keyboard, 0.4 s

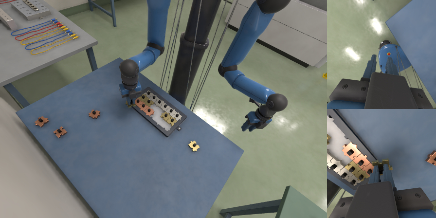R -83 701 526, 0 100 0, -92 0 -39, 13. L 527 703 408, 0 100 0, -100 0 -4, 28. Base. Camera 791, 10 81 57, 99 -12 0

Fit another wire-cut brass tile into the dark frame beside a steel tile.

R> d91 s3 q18 x13
